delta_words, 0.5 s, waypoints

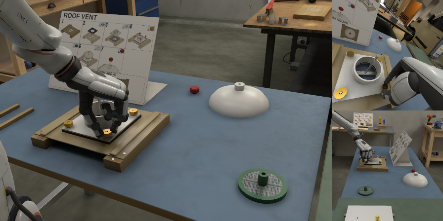R -174 456 765, -2 100 -2, 88 3 47, 8, tips 19 45 176, 24 85 178, 10 63 99, -14 59 88, -31 57 79. Base. Camera 526, -2 47 88, 100 4 0

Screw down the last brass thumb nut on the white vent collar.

R right 0 open 6t494497500i508503500m500500500r500500500l500500500 B500500500
